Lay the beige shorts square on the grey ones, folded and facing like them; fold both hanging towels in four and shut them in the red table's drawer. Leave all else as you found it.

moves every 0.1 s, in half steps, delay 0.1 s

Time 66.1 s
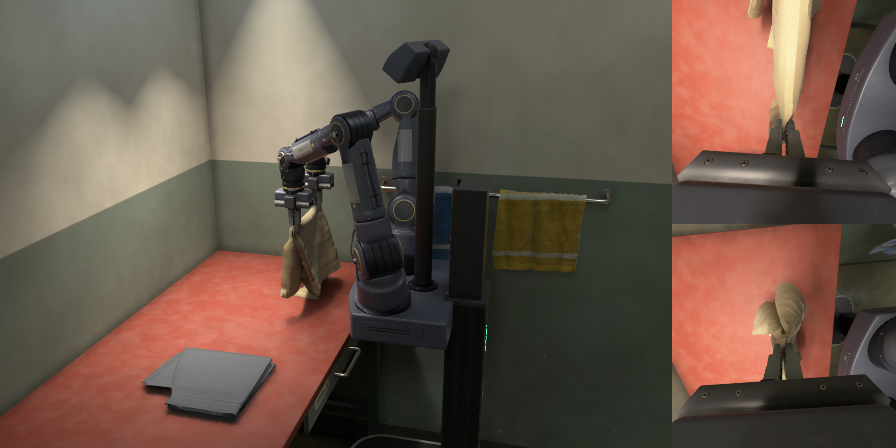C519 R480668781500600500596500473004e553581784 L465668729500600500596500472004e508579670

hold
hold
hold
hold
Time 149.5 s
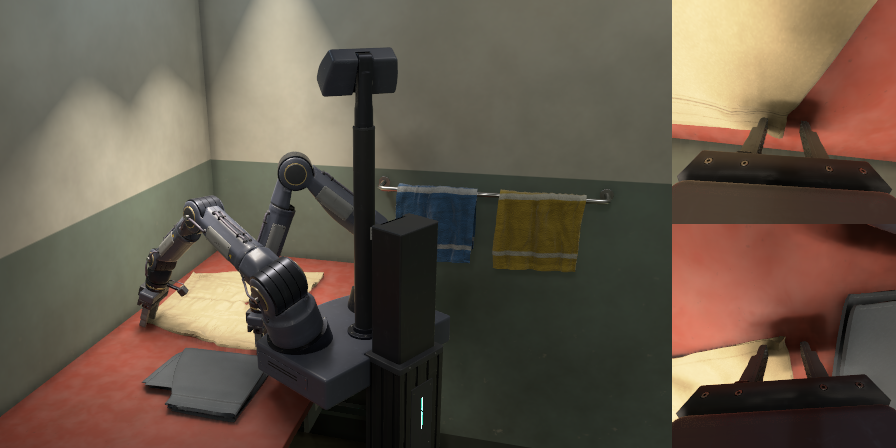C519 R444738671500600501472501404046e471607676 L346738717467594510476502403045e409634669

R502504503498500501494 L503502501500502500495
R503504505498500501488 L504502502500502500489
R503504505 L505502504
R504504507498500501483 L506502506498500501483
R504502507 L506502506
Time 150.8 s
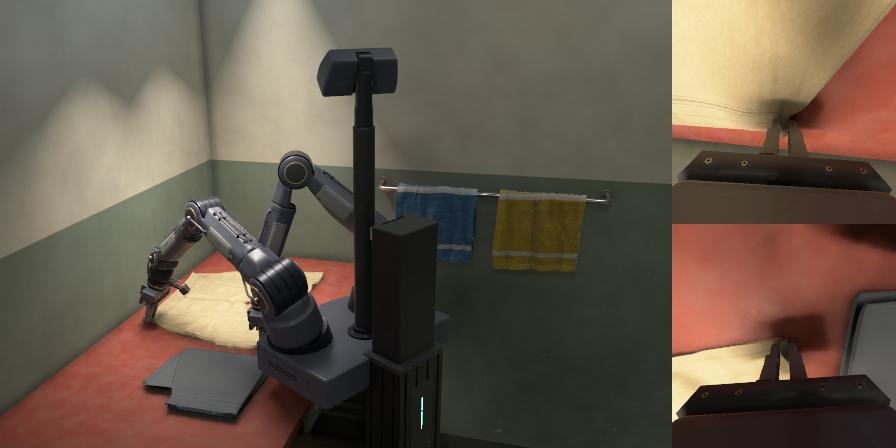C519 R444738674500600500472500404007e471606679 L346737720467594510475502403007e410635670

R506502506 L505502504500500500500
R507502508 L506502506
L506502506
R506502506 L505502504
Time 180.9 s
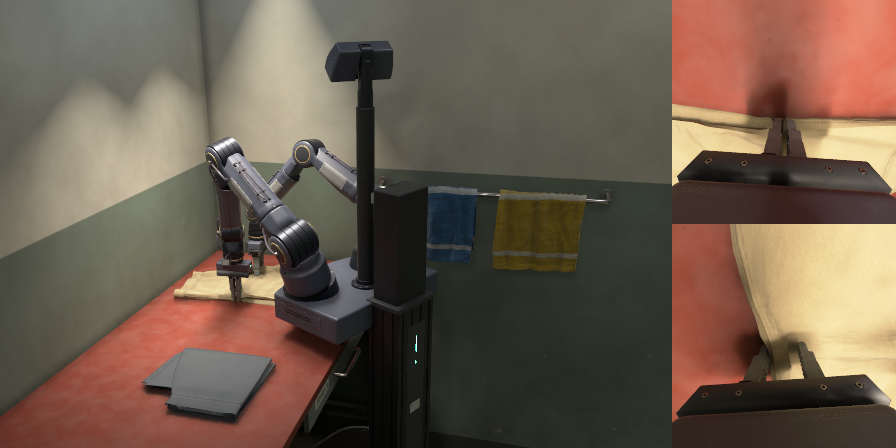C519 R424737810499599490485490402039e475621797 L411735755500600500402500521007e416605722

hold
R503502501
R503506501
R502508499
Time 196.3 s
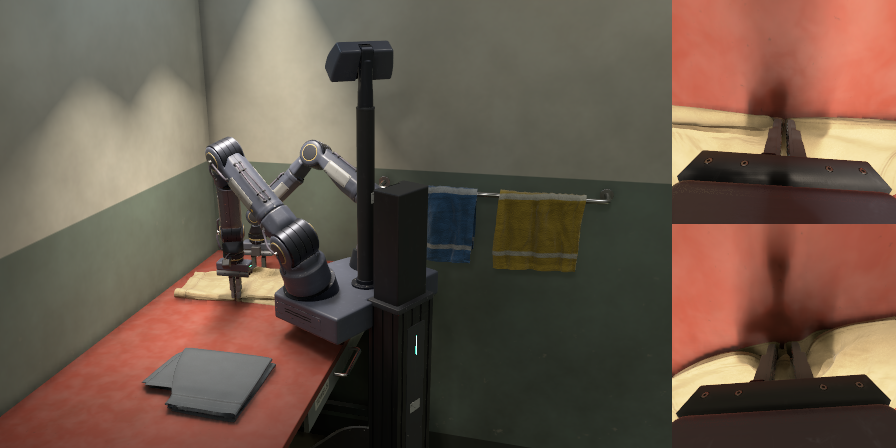C519 R424738810499600495599500488021e480625807 L411735755500600500402500521007e416605722

hold
R503502501499500503495
hold
R503504501500500500500
hold
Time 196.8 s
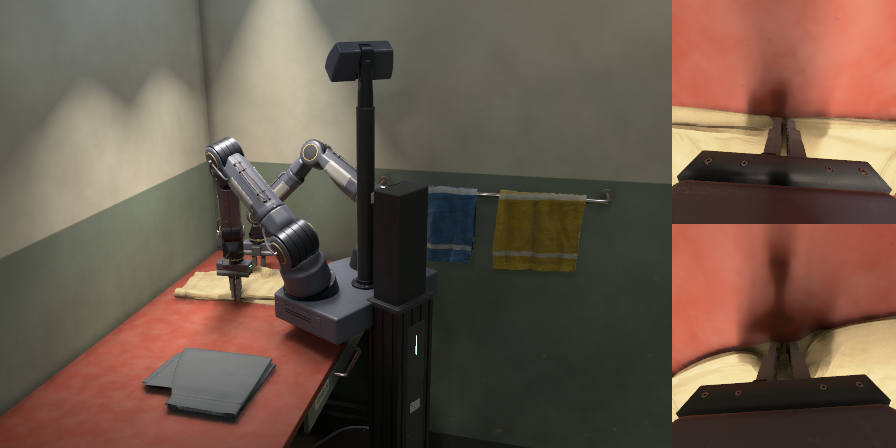C519 R424738810498600495599501488017e481625807 L411735755500600500402500521007e416605722

R503502501500500500493
hold
hold
hold
R503504501500500500496
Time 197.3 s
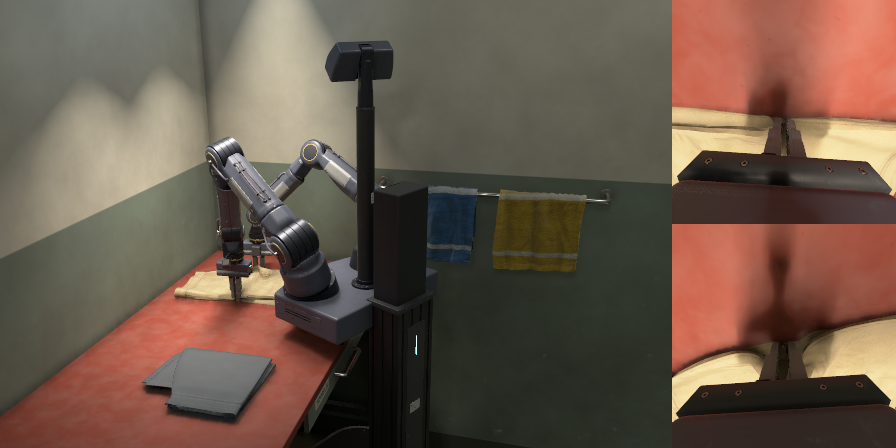C519 R424738810498600495599501488012e481625807 L411735755500600500402500521007e416605722

hold
hold
hold
R503504501500500500495
hold
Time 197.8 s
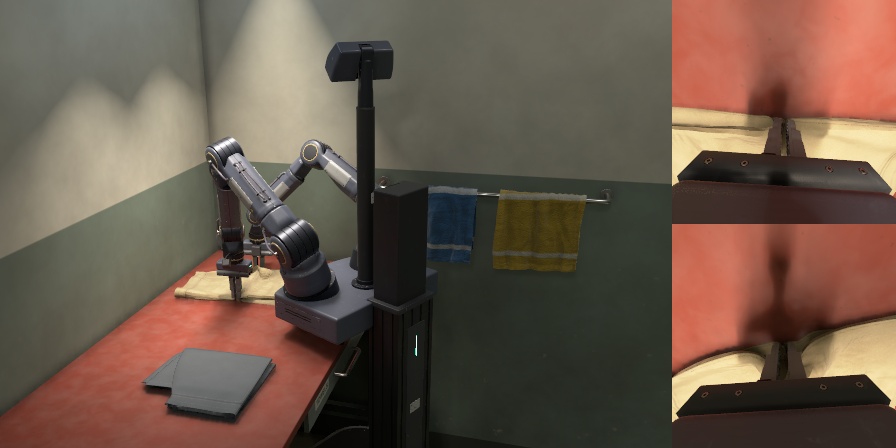C519 R424738810498600495599501488008e481625807 L411735755500600500402500521007e416605722

hold
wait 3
R503498501502500499500 L502494499
R503490501 L502490499
R503482501502502499500 L502482499
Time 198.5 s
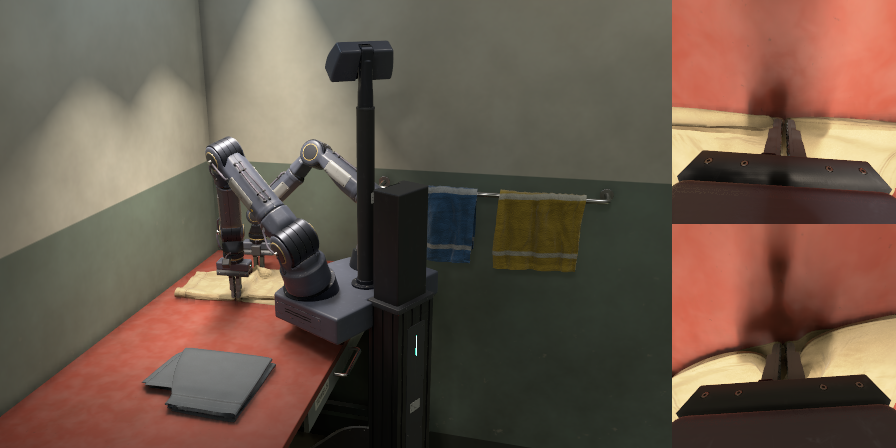C519 R424737811499600495599500488007e481624807 L411734755500600500402500521007e416605721

R503472501503502501500 L502476499
R503466501504502500500 L502474499
R501466502 L503476498
R501468502502502499500 L502476499
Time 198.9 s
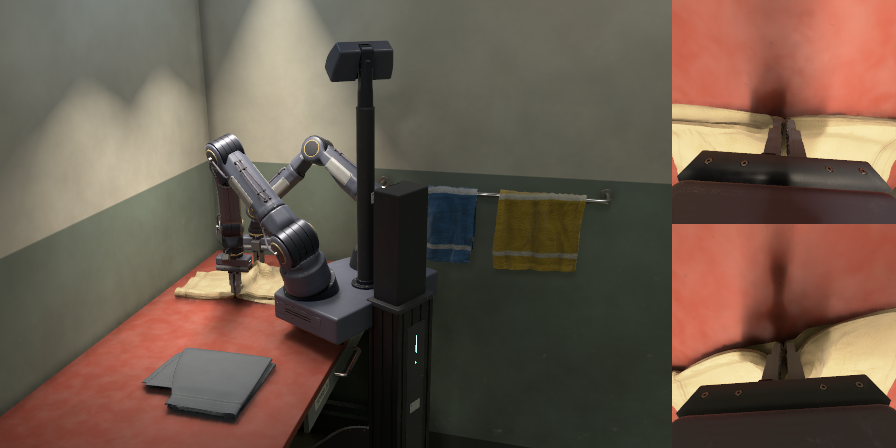C519 R424732811499600497599500487007e482620805 L411729755500600500402500521007e418602718

R501468502502502499500 L502476499
R503468501502502499500 L502476499
R501468502503502501500 L502478499
R502474499503502501500 L502482499
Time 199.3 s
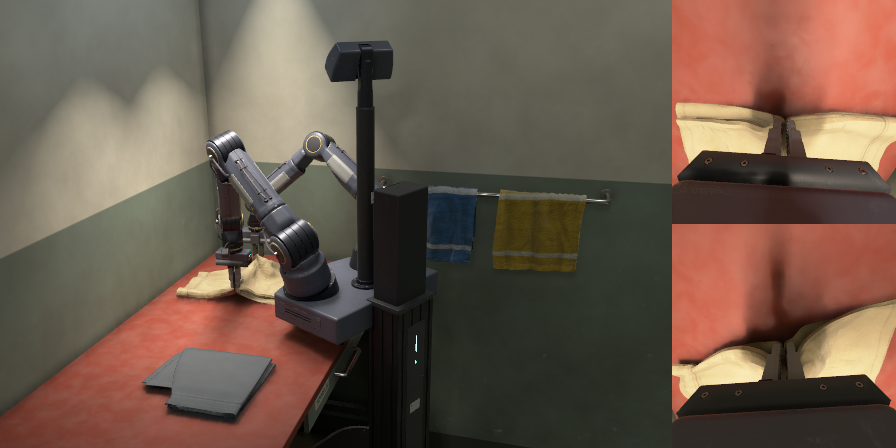C519 R424725811500600499599500485007e484616804 L411725755500600500402500521007e419599715

R502482499 L502486499
R502490499 L502492499
hold
hold
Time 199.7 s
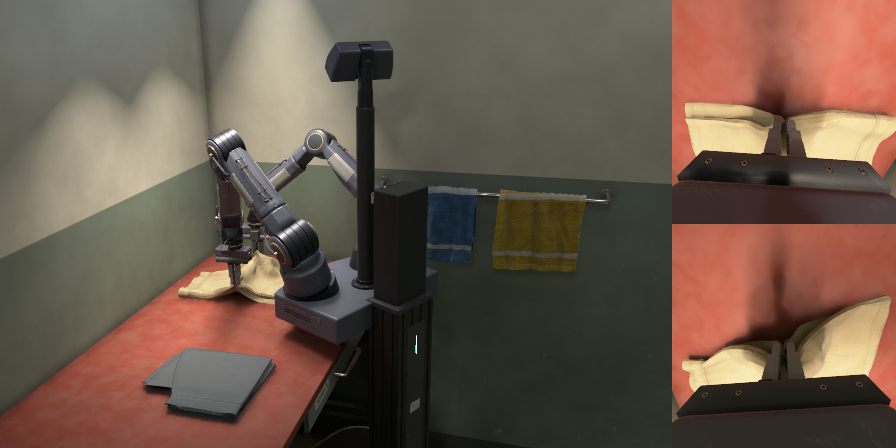C519 R424723811500600499599500485007e485614803 L411723755500600500402500521007e419598714

hold
R503490501 L502490499
R503480501 L502480499
R502470499502502499500 L502470499
R502462499 L502464499
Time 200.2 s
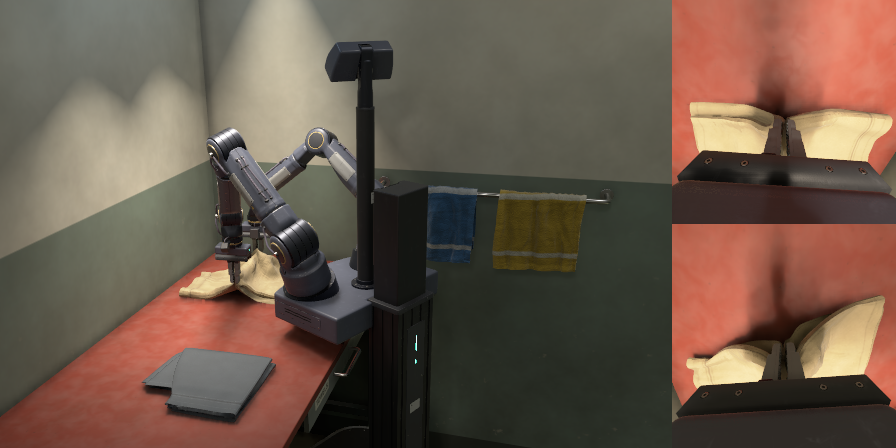C519 R424719812500600500599500484007e486612803 L411719755500600500402500520007e420596711

R502458499e510480489 L502460499
R502458499e510480489 L502458499
R502458499 L502456499
R500458500500502500500 L502458499
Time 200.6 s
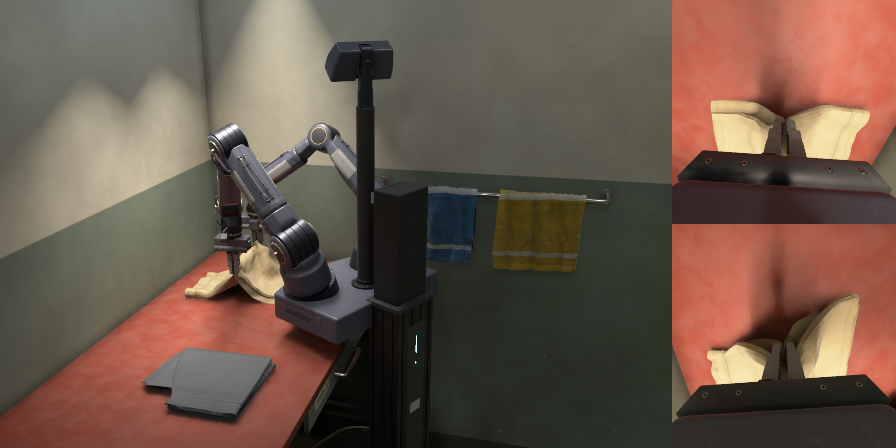C519 R424711812500600500599500484007e488608801 L411711755500600500402500521007e423592706

R502458499 L502460499
R502460499 L502460499
R502466499 L502466499
R501476497 L503476501
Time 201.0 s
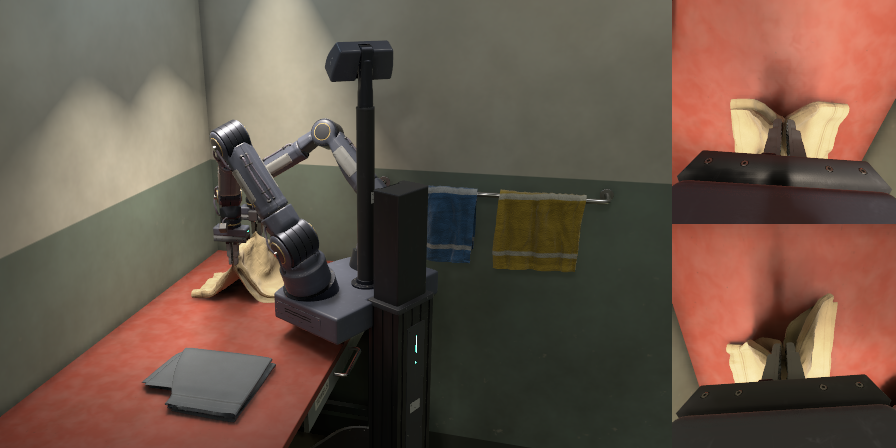C519 R424703812500600500599500483007e491605800 L411703755500600500402500521007e425589701

R502486499
L502496499
hold
hold
hold
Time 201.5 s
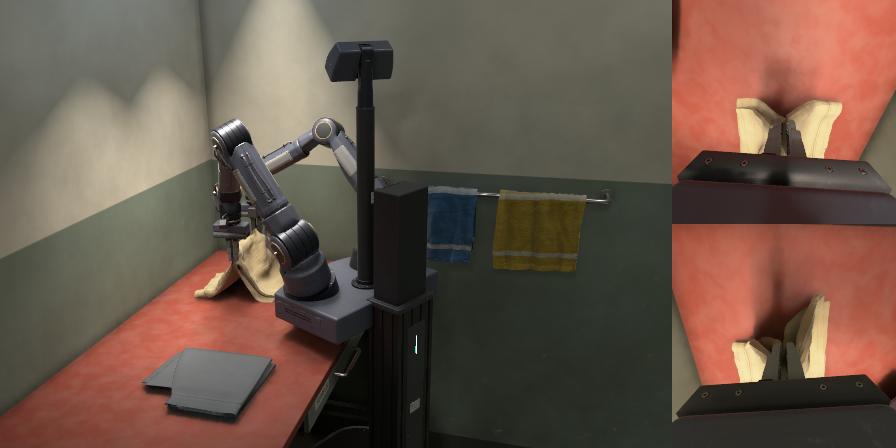C519 R424701812500600500599500483007e492604799 L411702755500600500402500521007e426589700

hold
R503488498 L503488498
R503478498 L503478498
R505464497 L505464497
R505458497498502501500 L505458497
R505452497 L505454497
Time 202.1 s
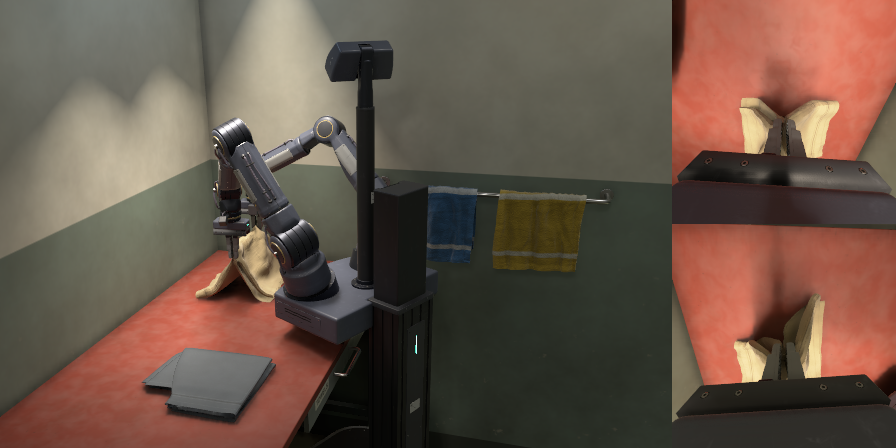C519 R425696811500600500599500483007e494602799 L411696755500600500402500521007e428587696

R505452497 L505454497
R505452497 L505454497
R505454497 L506454499
R505452497 L506452499
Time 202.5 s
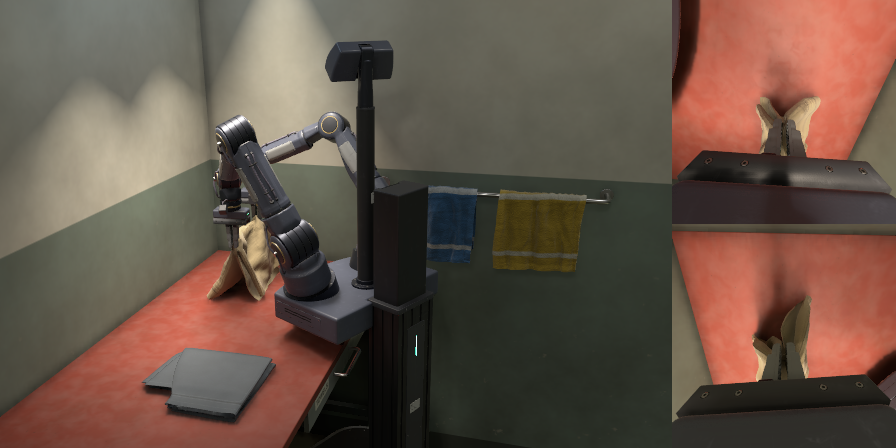C519 R425687811500600500598500482007e498598797 L412687755500600500402500521007e431585691

R505454497 L507454496
R505454497500502500500 L505452497
R505454497 L505454497
R505454497 L505454497
